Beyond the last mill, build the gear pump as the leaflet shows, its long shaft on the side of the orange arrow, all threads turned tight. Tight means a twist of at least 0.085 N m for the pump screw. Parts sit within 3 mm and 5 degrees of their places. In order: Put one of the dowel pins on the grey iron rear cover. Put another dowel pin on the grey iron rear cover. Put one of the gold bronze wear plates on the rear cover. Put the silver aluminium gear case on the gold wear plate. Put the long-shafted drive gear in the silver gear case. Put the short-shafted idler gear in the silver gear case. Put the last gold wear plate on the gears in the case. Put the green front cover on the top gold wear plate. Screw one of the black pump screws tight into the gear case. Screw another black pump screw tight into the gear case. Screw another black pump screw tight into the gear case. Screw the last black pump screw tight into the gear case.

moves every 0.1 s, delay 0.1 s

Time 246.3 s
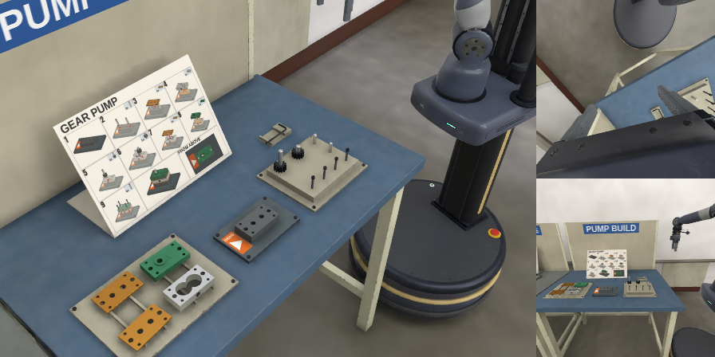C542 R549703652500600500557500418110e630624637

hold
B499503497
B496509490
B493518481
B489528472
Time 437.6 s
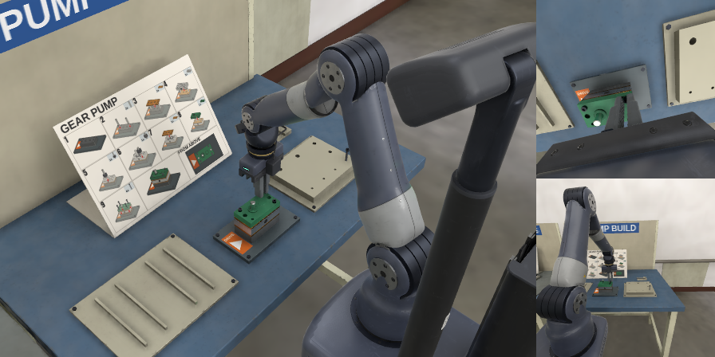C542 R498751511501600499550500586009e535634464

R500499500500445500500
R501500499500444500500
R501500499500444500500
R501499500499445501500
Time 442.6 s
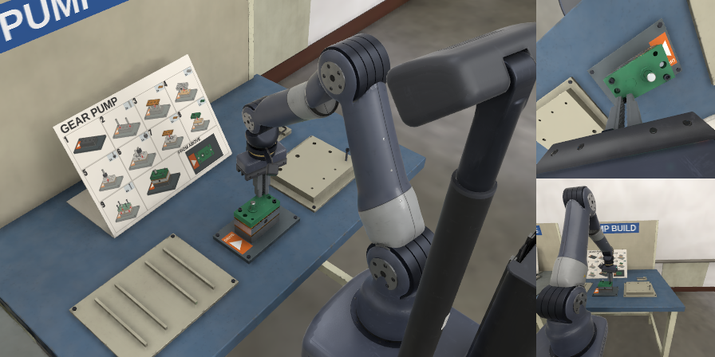C542 R498751511500600501411500455008e536634464

R501499500500555500500
R501499500500556500500
R501499500501556500500
R501499500501552500500
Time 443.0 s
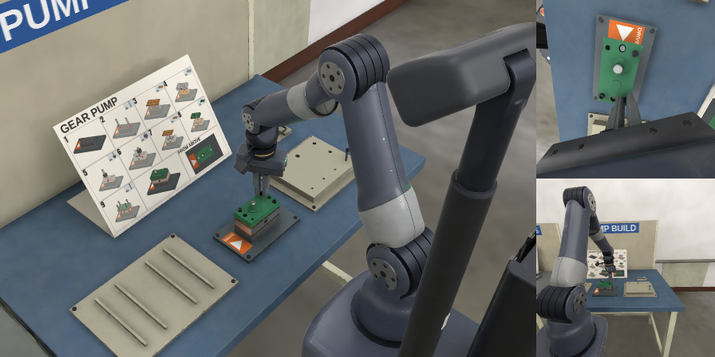C542 R498751511500600500410500544008e536634464

R501499499500533500500
hold
hold
hold
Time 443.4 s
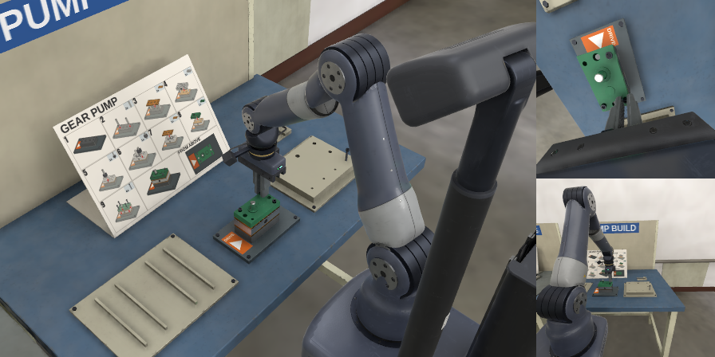C542 R498751511500600500427500568008e536634464

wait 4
R501499499500513500500
R501499499500525500500
R501499499500529500500
R501499499500529500500
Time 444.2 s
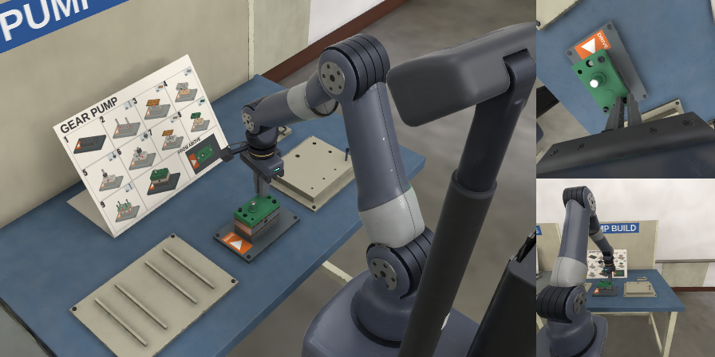C542 R498751511500600500444500583009e536634464

R501499499500529499500
R502499499500529499500
R502499499500528500500
R502499499500529500500
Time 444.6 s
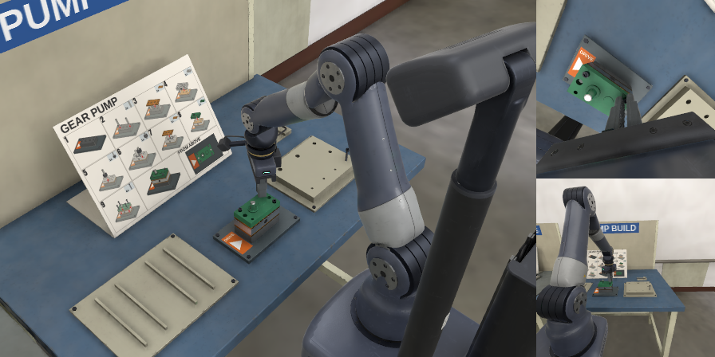C542 R498751511501600500484500599008e535634464

R501499499500530500500
R501499499500528500500
R501499499500517500500
R501499499500506500500
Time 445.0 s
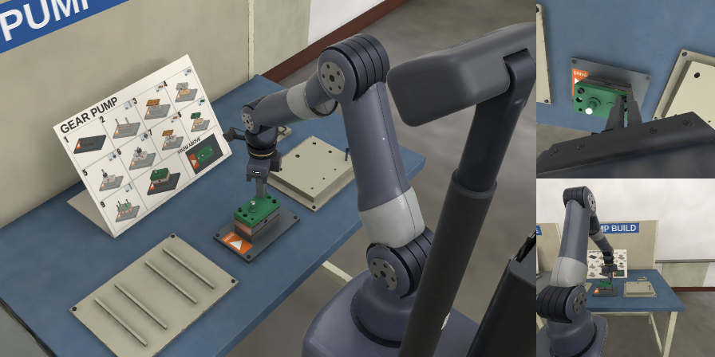C542 R498751511501600500525500597009e536634464

hold
hold
R501499499500501500510
R501499499500500500506
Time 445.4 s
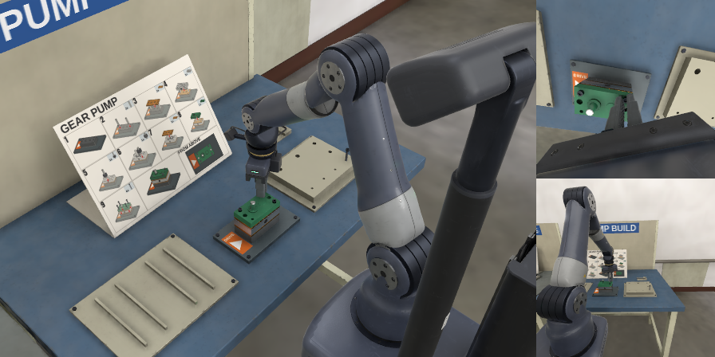C542 R498751511501600500526500597009e536634464

hold
hold
R500495500
R500486500
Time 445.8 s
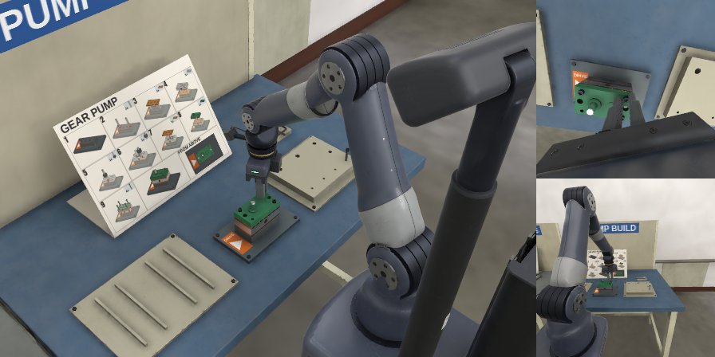C542 R498751510501600500526500597014e536634464

R505478503500494500500
R512476509500482500500
R520482516500470500509
R527491523500461500500
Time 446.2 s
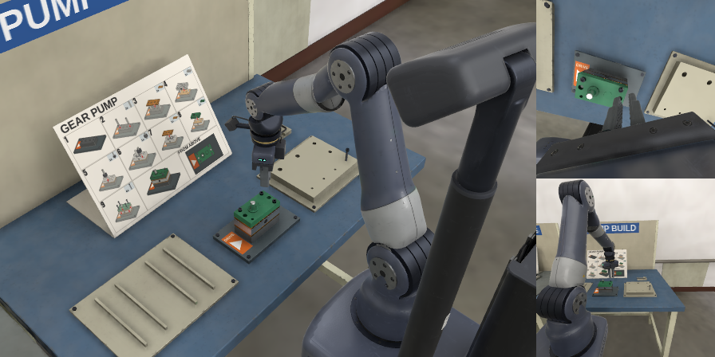C542 R501742513501600500508500600014e539632461

R532497527499458500500
R534499528499457500500
R534500528500457500500
R534500528500456500500
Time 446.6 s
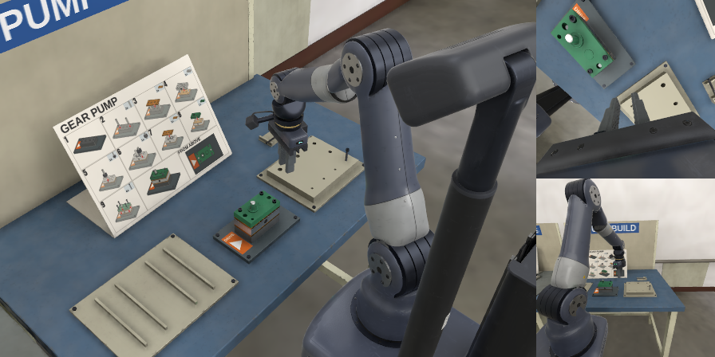C542 R515741525500600500448500586023e545632464

R534500528500456500500
R534500528500456500500
R534500527500456500500
R534500528500456500500
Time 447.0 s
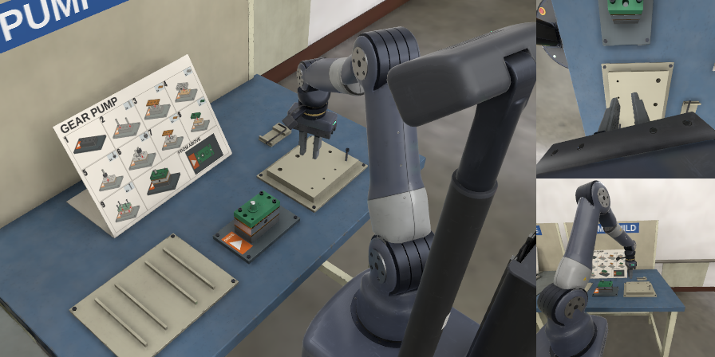C542 R529741537500600500407500537023e550634471

R534500528500456500500
R533499527501457500500
R533500527501457500500
R533500528500456500500
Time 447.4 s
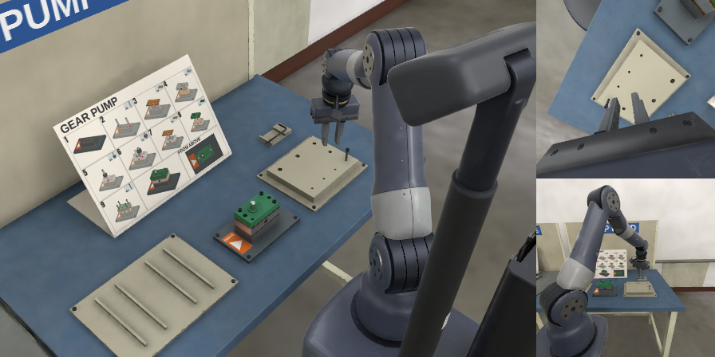C542 R544741549499600501404500472023e555637478

R528506524500459500500
R521516517501465500500
R513521509501473499500
R506521503500482499500
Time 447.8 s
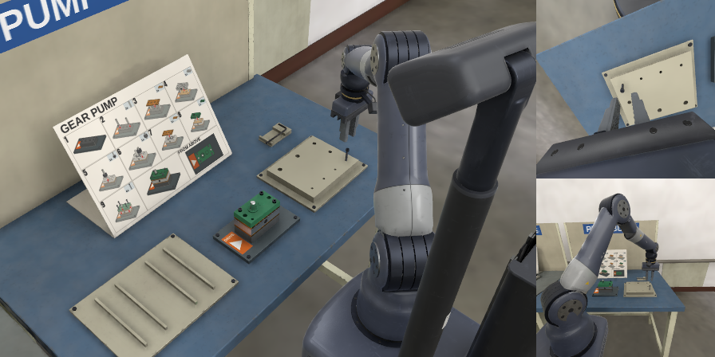C542 R555746558499600500434499425023e560643486

R501515500500490500500
hold
R500501499501499500500
hold
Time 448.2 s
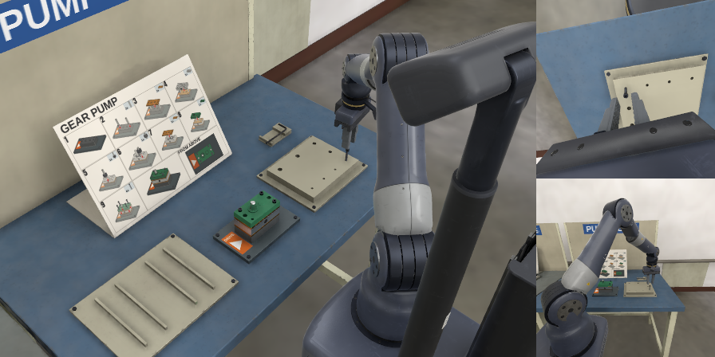C542 R556751559499600500444500417023e561645489

hold
R499506500
R499512500
R500513499
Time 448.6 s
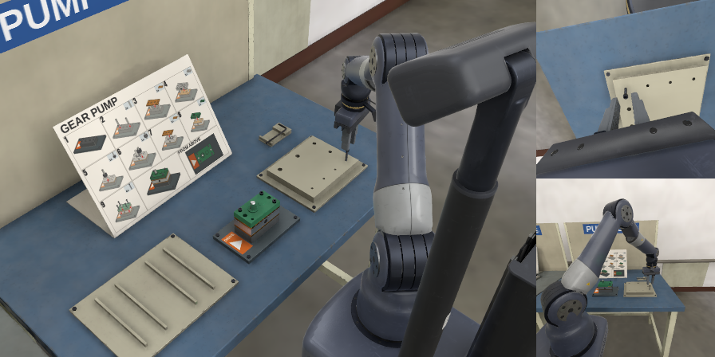C542 R555754559500600501444500417023e560646490

R500509499
R500504499
R500501500500500500500
hold
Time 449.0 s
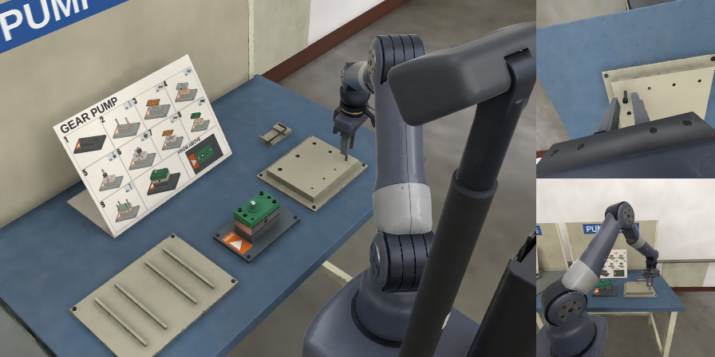C542 R555757559500600500444500417023e560648492

R500499499500500500477
R500499499
hold
hold
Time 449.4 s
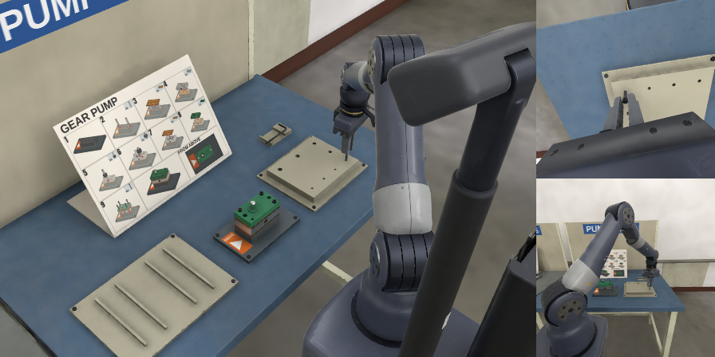C542 R555757559500600500444500417009e560648492

hold
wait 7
R500492499
R500484499
R500476500500497500500
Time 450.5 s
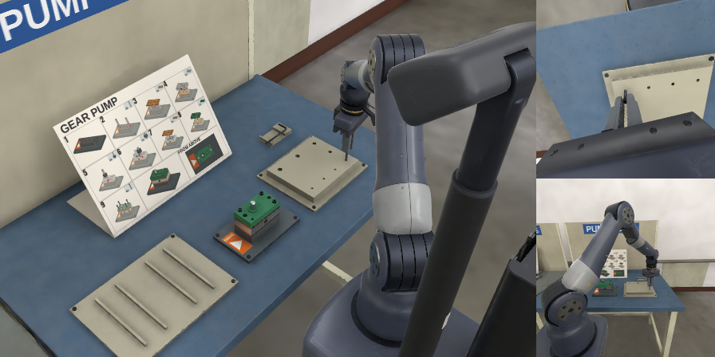C542 R555755559500600500444500417008e560647491

R500470499500492500500
R499461498500486500500
R495455495500479500500
R485464482500469500500
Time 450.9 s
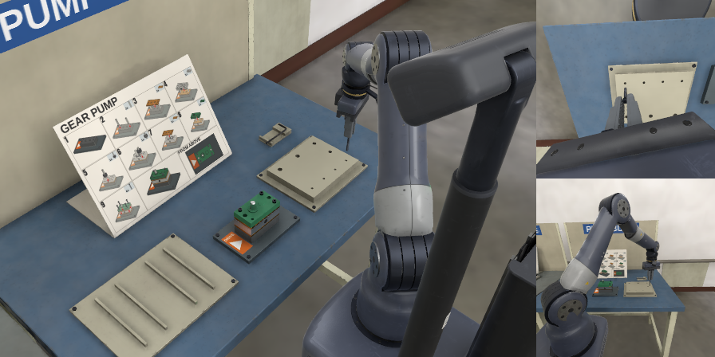C542 R554738558499600501463500407008e560640483

R474479469499461500500
R467490462499458500500
R465497460500459500500
R464499459500459500500
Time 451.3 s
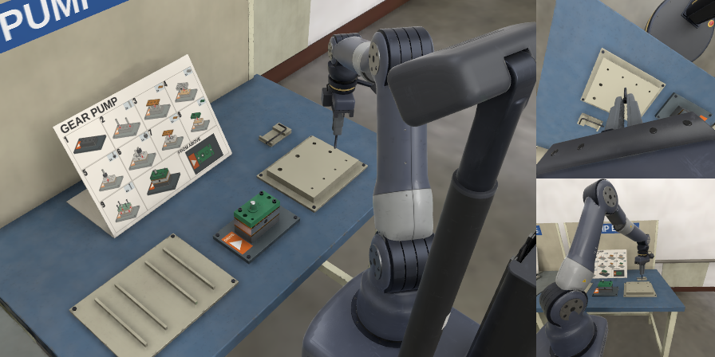C542 R543732546500600500514500401008e557635474

R464499459499458500500
R464500459499458501500
R464500459499459501500
R464499459500458501500
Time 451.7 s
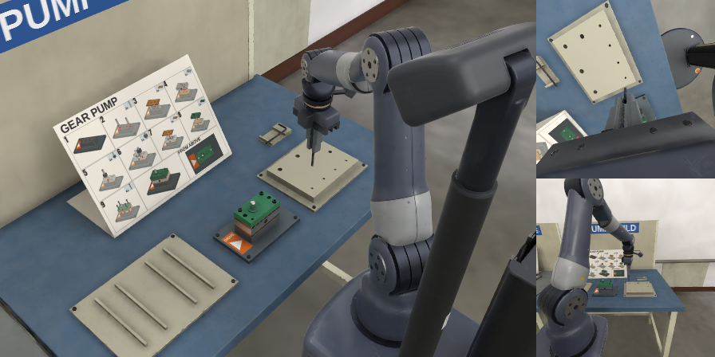C542 R527732528500600500570500428008e553629463

R465499460500459500500
R465499460499459500500
R464500460499459501500
R464500459499458501500
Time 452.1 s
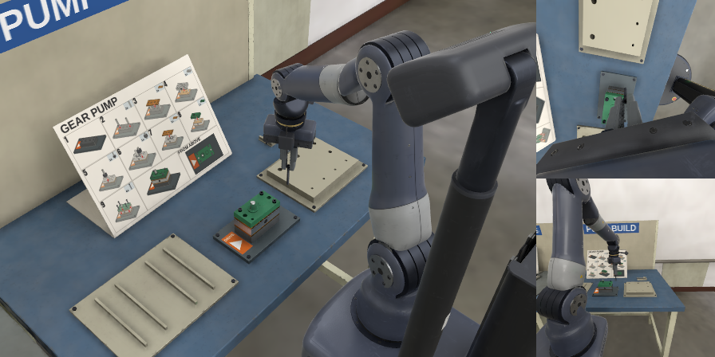C542 R511732510501600500599499483008e549627453

R465500460499459500500
R467502463499461500500
R471504467499464501500
R480509478500473501500
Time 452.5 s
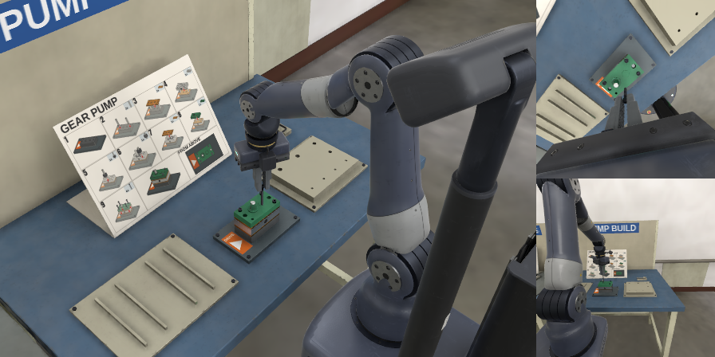C542 R495733492501600500588499548008e545626446

R490512489500483501500
R497509496
R500503499500498500500
R501500500500500500500
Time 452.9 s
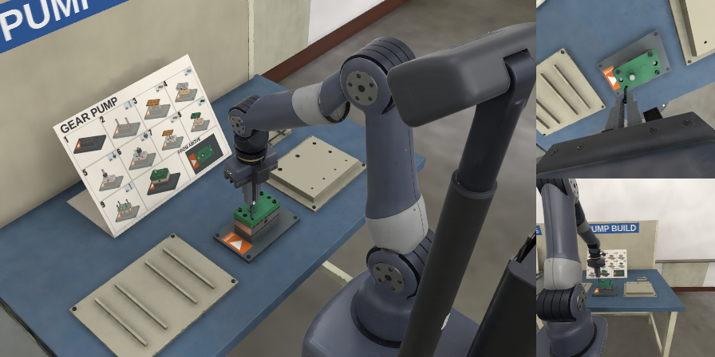C542 R492737489500600500580500561008e543626447

hold
R501500501
R501502501
R502504501
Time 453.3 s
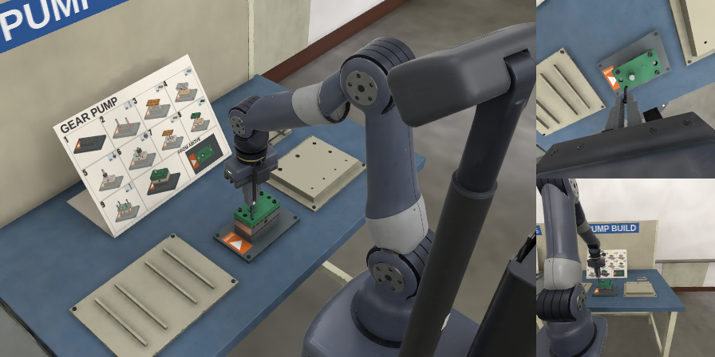C542 R492737489500600500580500561008e542626447

R502505501
R501505501
hold
hold
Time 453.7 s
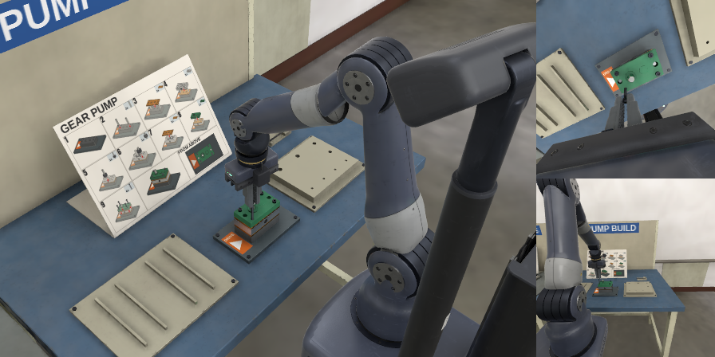C542 R493739490500600500580500561008e542627448

hold
hold
hold
R501500500
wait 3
R501505500
R501512500
R501516500
